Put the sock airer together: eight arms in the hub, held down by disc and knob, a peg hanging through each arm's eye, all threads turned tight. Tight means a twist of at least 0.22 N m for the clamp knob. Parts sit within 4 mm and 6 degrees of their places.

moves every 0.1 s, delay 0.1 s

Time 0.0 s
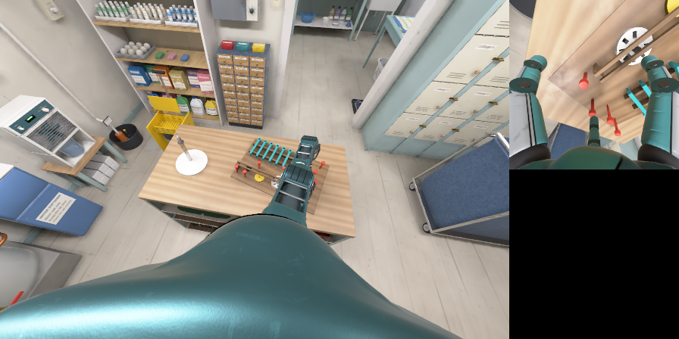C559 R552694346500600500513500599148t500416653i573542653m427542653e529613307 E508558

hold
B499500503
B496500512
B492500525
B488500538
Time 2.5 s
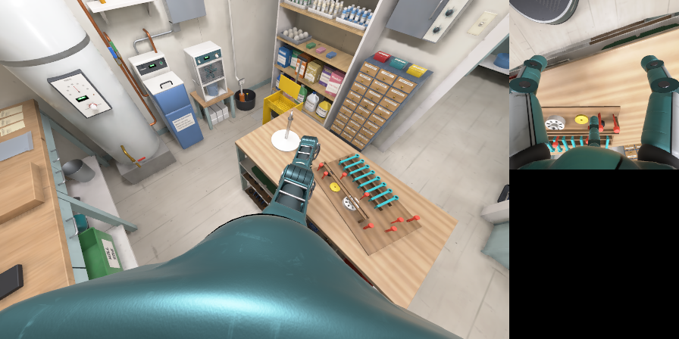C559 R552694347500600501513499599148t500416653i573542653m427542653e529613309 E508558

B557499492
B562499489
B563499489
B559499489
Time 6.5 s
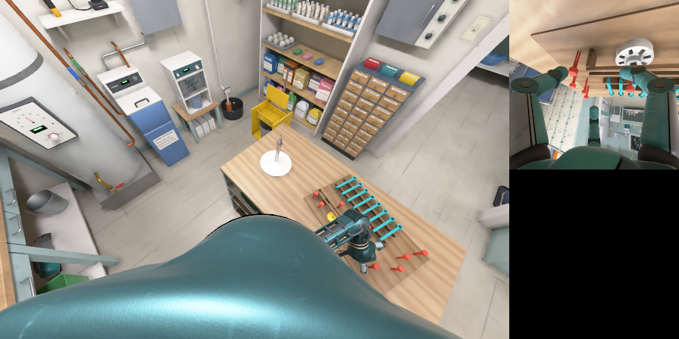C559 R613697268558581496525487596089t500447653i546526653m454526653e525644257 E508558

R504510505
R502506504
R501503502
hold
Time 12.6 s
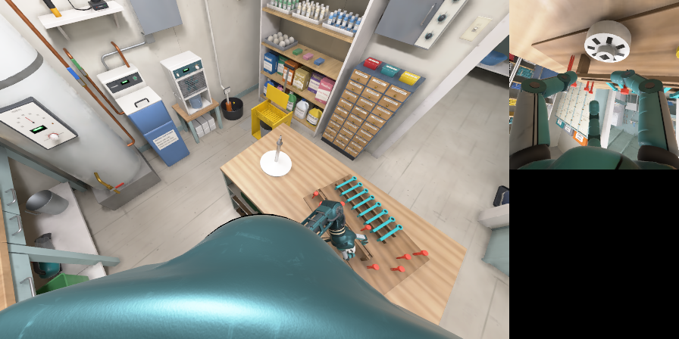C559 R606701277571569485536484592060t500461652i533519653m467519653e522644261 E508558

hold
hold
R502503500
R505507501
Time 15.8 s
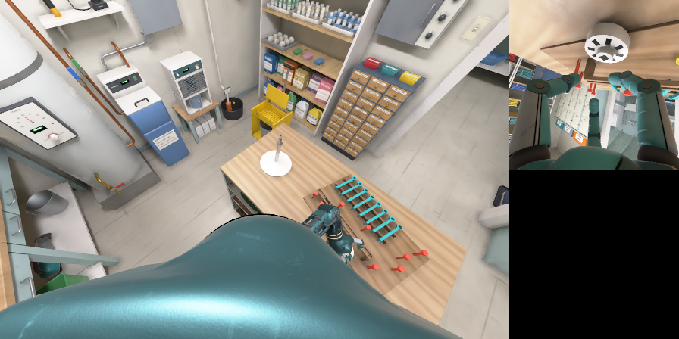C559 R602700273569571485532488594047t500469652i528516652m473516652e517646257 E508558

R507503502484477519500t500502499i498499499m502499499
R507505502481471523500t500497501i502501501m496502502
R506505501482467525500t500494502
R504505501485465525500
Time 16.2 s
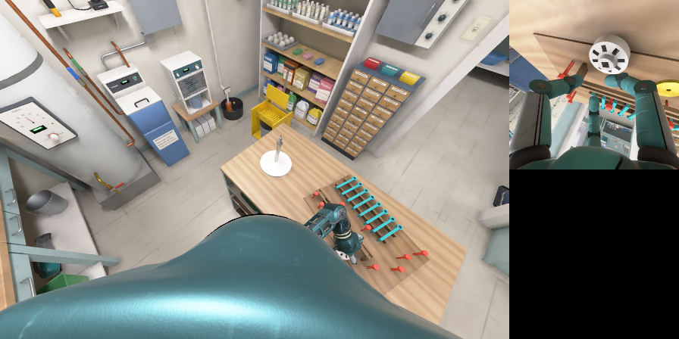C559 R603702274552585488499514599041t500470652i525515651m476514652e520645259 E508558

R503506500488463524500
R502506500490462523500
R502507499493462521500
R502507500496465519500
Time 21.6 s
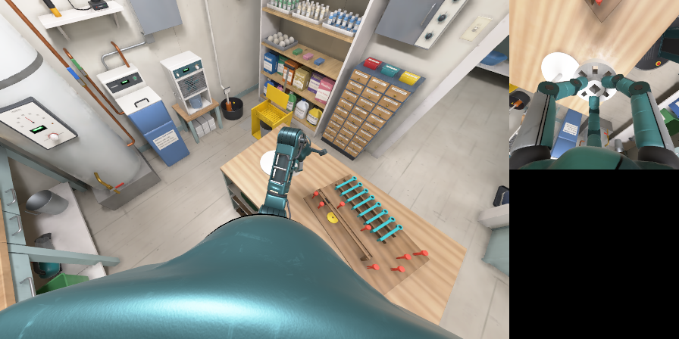C559 R539655359505600504433506426026t500480652i519511652m481511652e511633292 E508558

R481488551502487500500
R485492542501491500500
R491495529501495500500
R495497518
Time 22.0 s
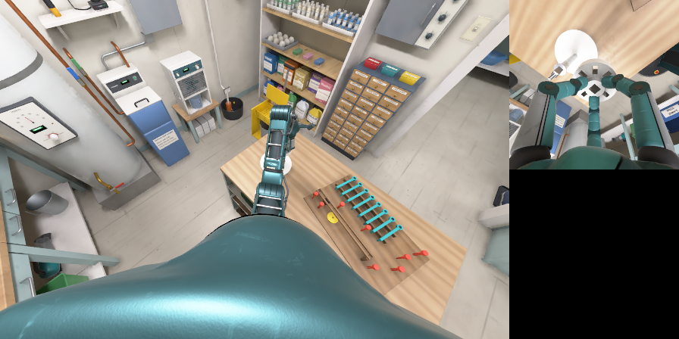C559 R531651379504600505447506415026t500480652i519511652m481511652e510624304 E508558

R499499508
hold
hold
hold
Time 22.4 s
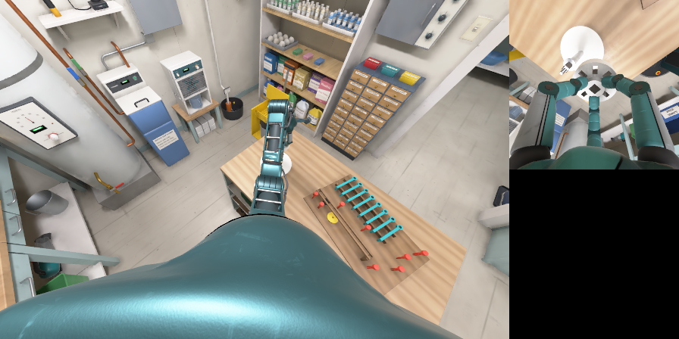C559 R530651382504600506448507415026t500480652i519511652m481511652e510622305 E508558

hold
R501500511
R502500522500500501500
R504499531500499501500
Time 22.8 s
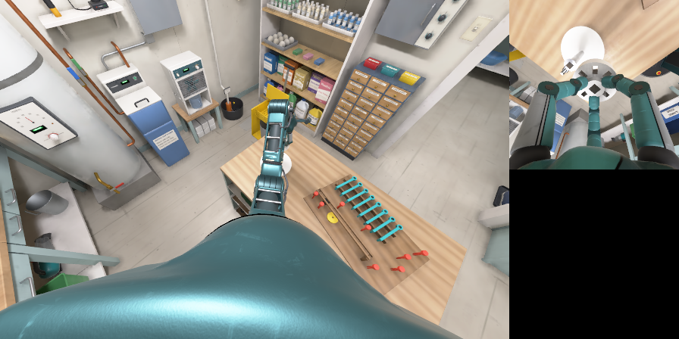C559 R531651384504600506447507415026t500480652i519511652m481511652e510621306 E508558

R505500536
R504502531500499500500
R502505523
R501511512
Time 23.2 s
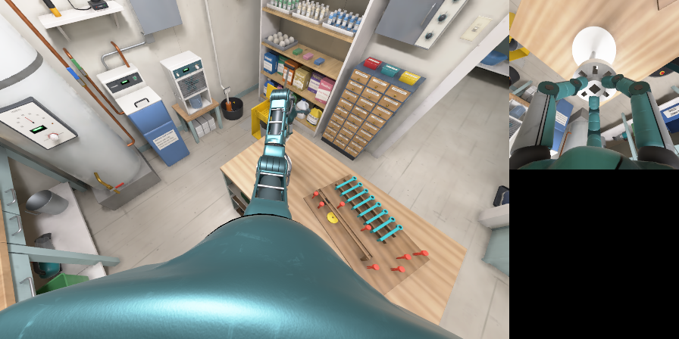C559 R532652398503600505449505414026t500480652i519511652m481511652e512606317 E508558

R500515504
R500516500
R500514500
R500512500
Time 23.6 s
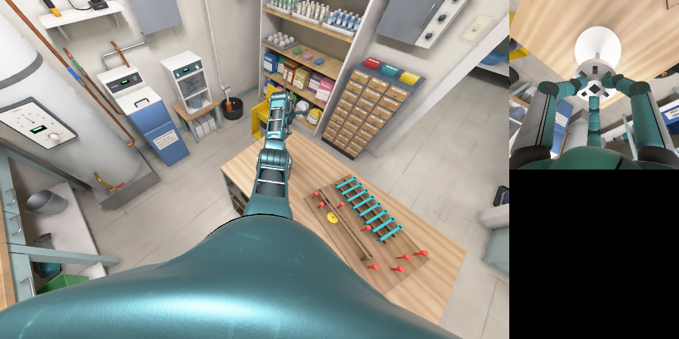C559 R532658401503600505449506414026t500480652i519511652m481511652e512606317 E508558

R500509500
R500506499
R500506499500499500500
R501505501500495500500
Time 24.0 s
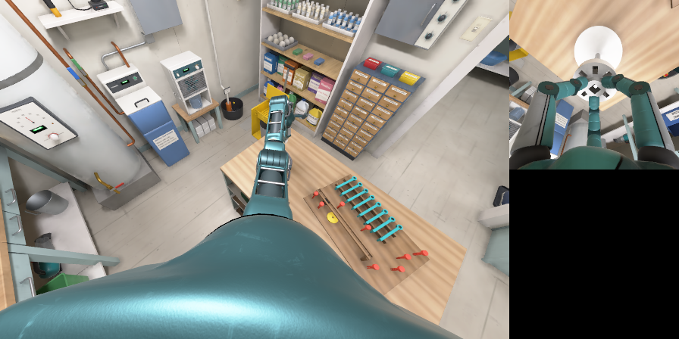C559 R532661401503600505449506414026t500480652i519511651m481511652e512606317 E508558

R501501501500491500500
R501499500500493500500
hold
hold
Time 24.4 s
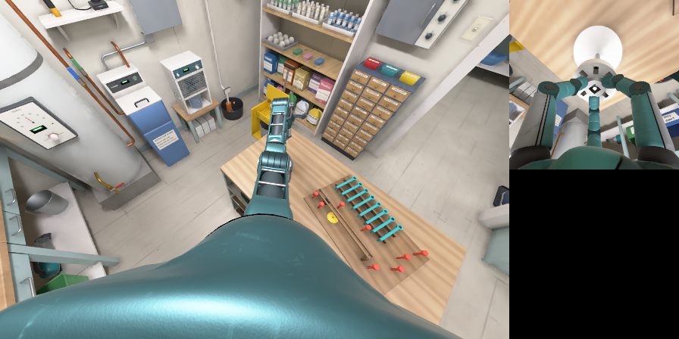C559 R532662400502600505456506410026t500480652i519511651m481511652e513607316 E508558

hold
hold
R501500501500503500500
R501500501500508500500
R500500500501512500500
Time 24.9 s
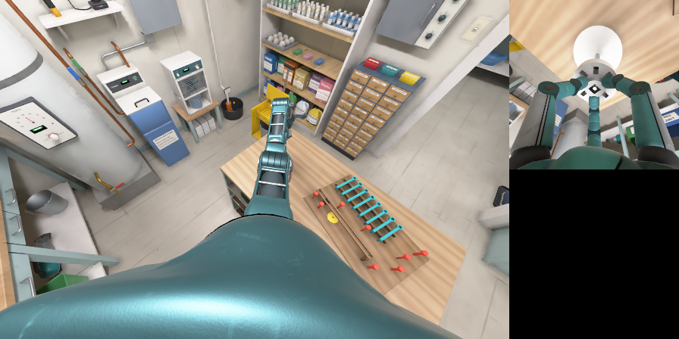C559 R532662401502600505453506412026t500480652i519511651m481511652e512606317 E508558

R500500500501513500500
R500500501500511500500
R501499501499508499500
hold
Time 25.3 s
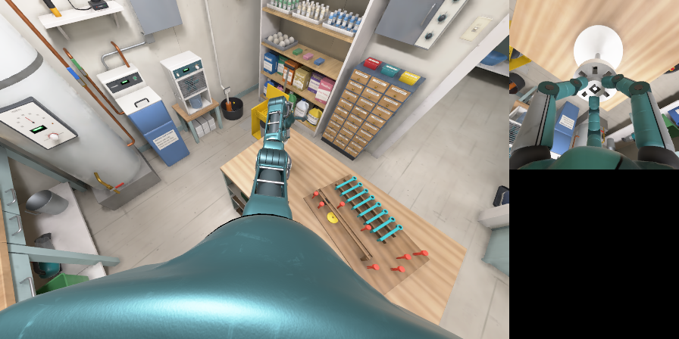C559 R532662401503600505439506421026t500480652i519511651m481511652e511604319 E508558

hold
R501499500501501500500
hold
hold
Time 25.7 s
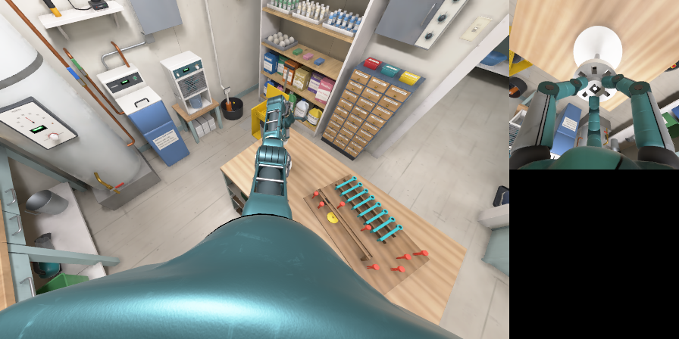C559 R532662400503600505438506422026t500480652i519511651m481511652e511604318 E508558

R501503501500495500500
R501508501500489500500
R501513500500492500500
R501515501
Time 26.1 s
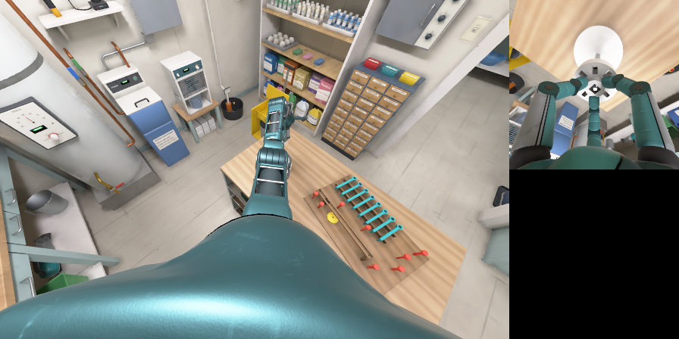C559 R533664401503600506445506416026t500480652i519511651m481511652e512606318 E508558

R500512501
R500507500500500500500
R501503500
R501501500
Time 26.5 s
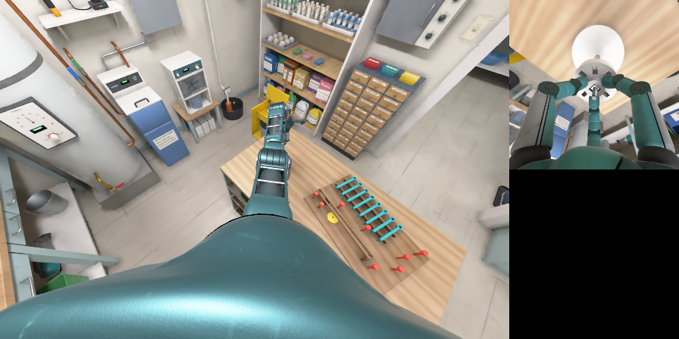C559 R532668400503600505446506416026t500480652i519511651m481511652e512605318 E508558

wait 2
Rt500508497i489494495m511493495
Rt500499500i499500500m501500500
Ri501500500m499500500
Rt500499500i501501500m499501500
Rt500498500i502501500m499501500
Rt500497500i502501500m498501500
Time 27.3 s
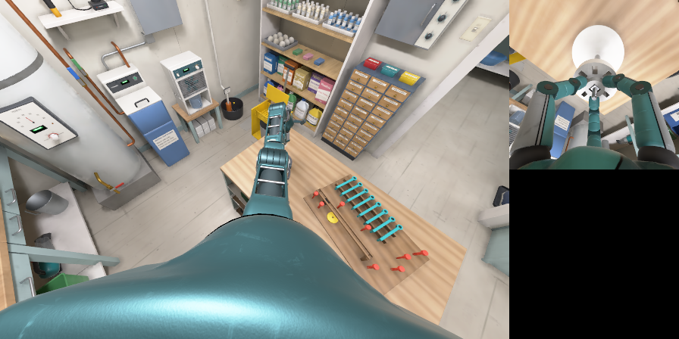C559 R532668401503600505446506416030t500478652i521512652m479512652e512605318 E508558

R500498500t500493500i506503500m495503500
R500493500i507504501m494503500
R500487500i504502501m496502500
R499483500i500500501m499501500
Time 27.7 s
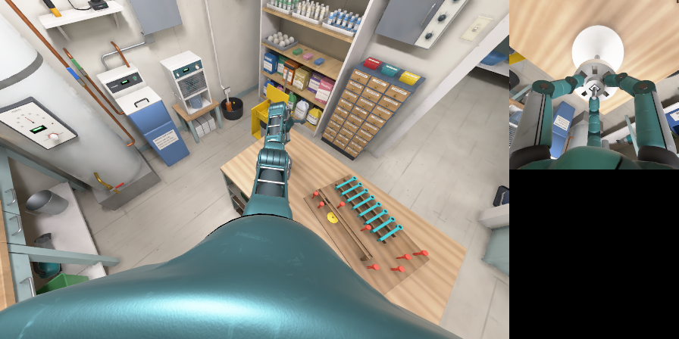C559 R532667400503600505446506416040t500472652i525514652m475514652e511605317 E508558

R499486500
R500491500
hold
hold
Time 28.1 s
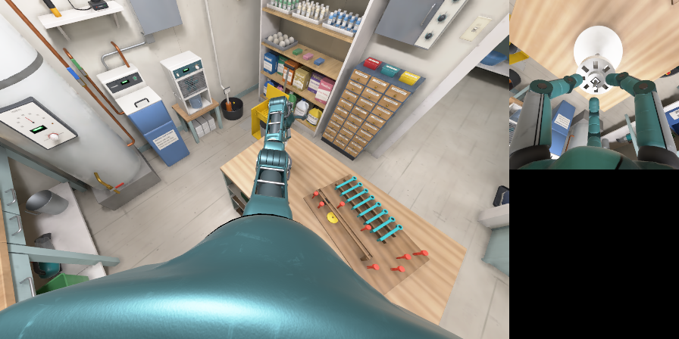C559 R532661401503600505446506416042t500471652i525515653m474515652e511606317 E508558

R500500500
hold
R500499500t500503500i497498500m502499500
R500497500t500505500i495497500m504498500
R502493498t500505500
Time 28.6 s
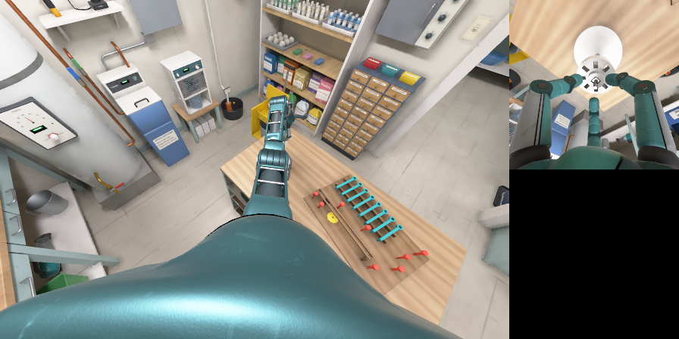C559 R532661401503600505446506416040t500472652i524514653m475515652e511606317 E508558

R510489490500501500500m504498500
R519489479500503500500t500502499i496498498m502499499
R524499462500506500500t500507498i491495496m508495497
R525509446499507500500t500501500i498499500m501499500
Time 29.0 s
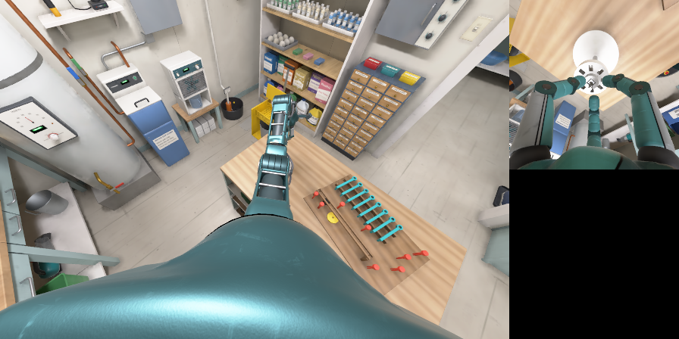C559 R538657394503600506443507418030t500477652i519511652m479512652e514615311 E508558

R522515437499509500500t500504499i495497498m505497498
R517516435499510500500t500497501i505503502m498501502
R513517434499510500500
R510516436499508500500
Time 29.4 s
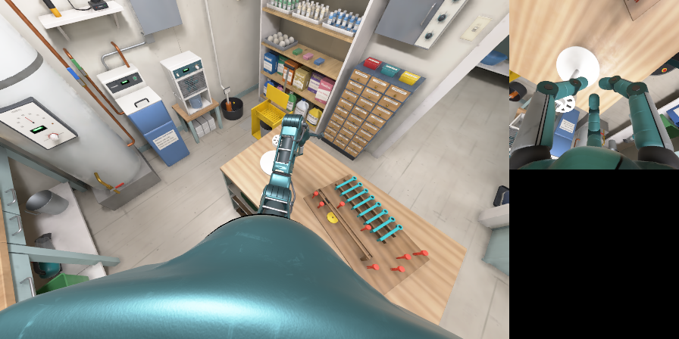C559 R546662372504600505434507425022t500480651i515509651m483510651e515629296 E508558

R507514443499507500500
R504511453499505501500
R502507468499503500500
R501504481
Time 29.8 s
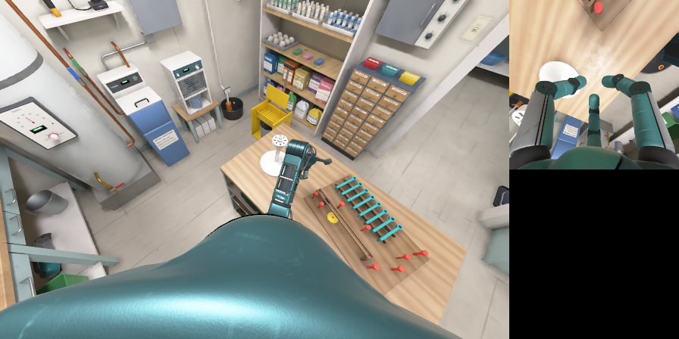C559 R549668346504600505427506432029t500477652i520511652m481511652e513642275 E508558

R501502491
hold
hold
hold
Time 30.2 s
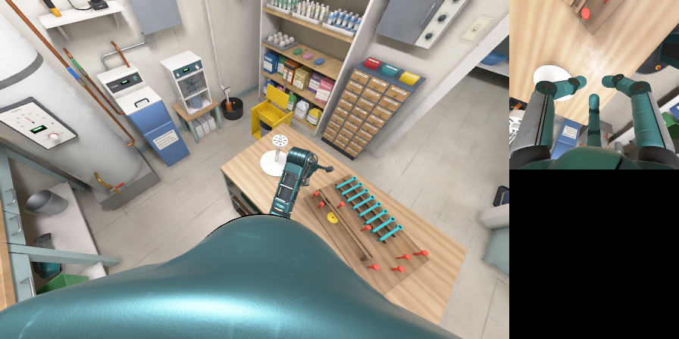C559 R549668342504600504426506433029t500477652i520512652m481511652e512643273 E508558

hold
B500500505
B500500514
B500500524
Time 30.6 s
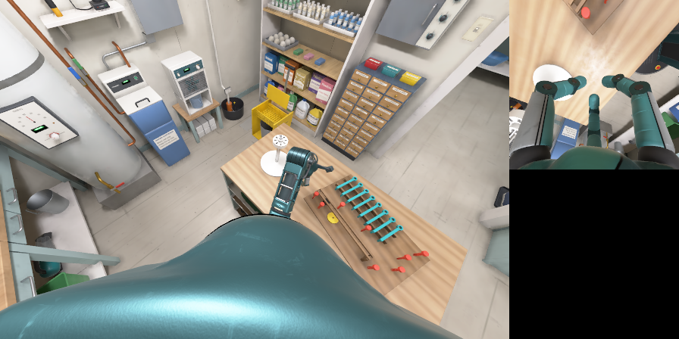C559 R549668342504600504426506433029t500477652i520512652m481511652e512643273 E508558

R499500501 B500500534
B500500543
B500500551
R499500500 B500500559
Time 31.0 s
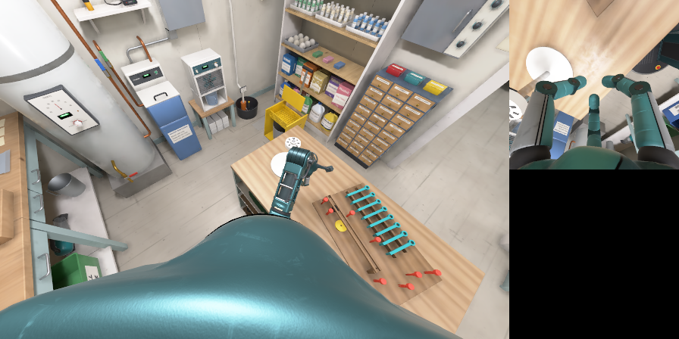C559 R549668342504600504426506433029t500477652i520512652m481511652e512643274 E508558

B500500566
R499500500 B500500572
R499500500 B500500576
B500500579
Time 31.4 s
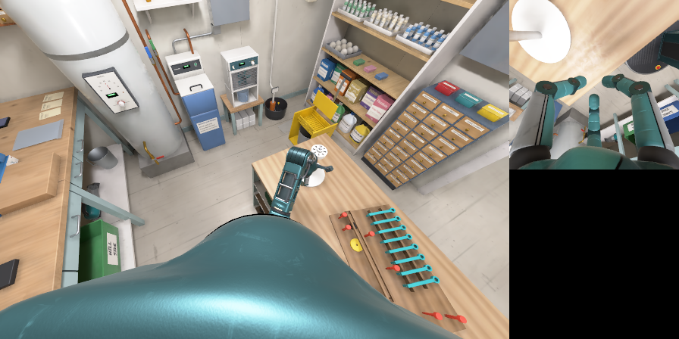C559 R549668342504600504426506433029t500477652i520512652m481511652e512643274 E508558

B500500582
B500500583
B500500582
B500500581
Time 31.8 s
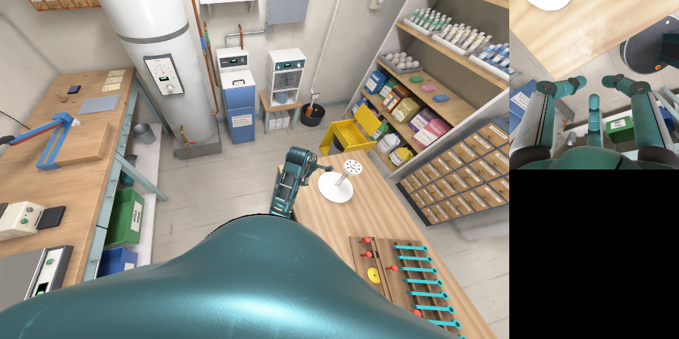C559 R549668342504600504426506433029t500477652i520512652m481511652e512643274 E508558

B499500578
B499500575
B500500570
B500500563
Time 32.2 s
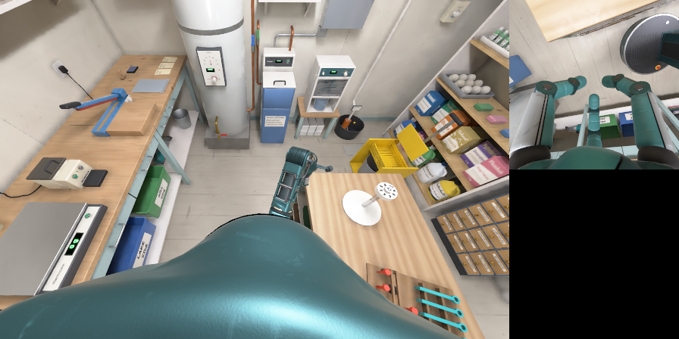C559 R549668342505600504426506433029t500477652i520512652m481511652e512643274 E508558

B500500555
B500500548
B500500539
R501500499 B500500530
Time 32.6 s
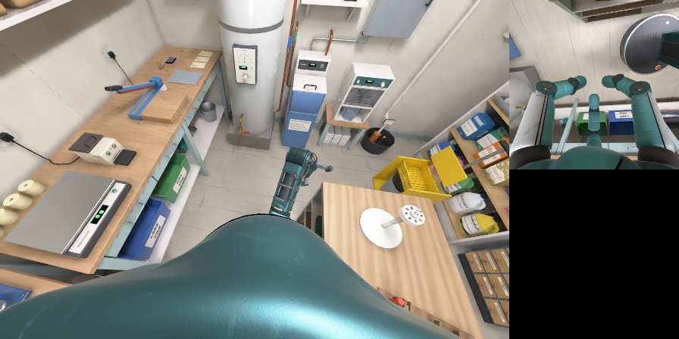C559 R549668342505600504426506433029t500477652i520512652m481511652e513643273 E508558

B500500520
B500500511
R501500500 B502500503
B507500500
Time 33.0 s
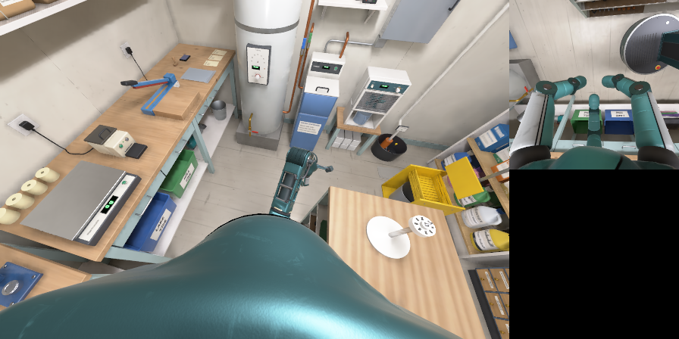C559 R549668342505600504426506433029t500477652i520512652m481511652e512643274 E508558

B514500499
B522500499
B530500499
B537500499
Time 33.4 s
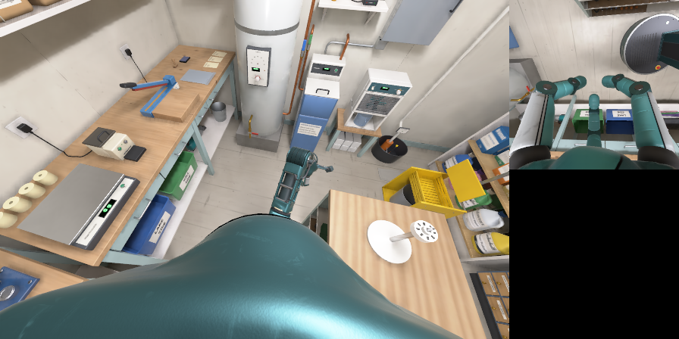C559 R549668343504600505426506433029t500477652i520512652m481511652e512643275 E508558

B542500499
B548500499
B554500499
B559500499
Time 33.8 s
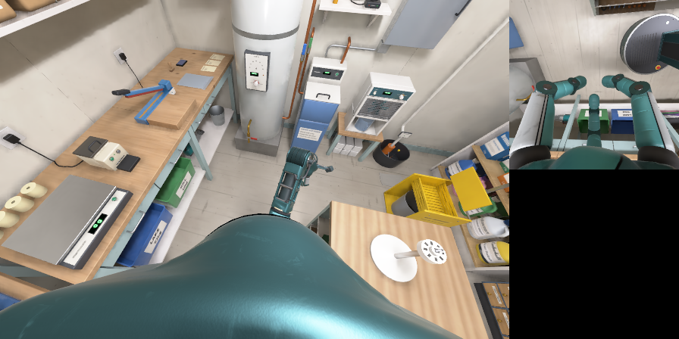C559 R549668342504600504426506433029t500477652i520512652m481511652e512643271 E508558

B563500499
B567500500
B569500500
B571500500
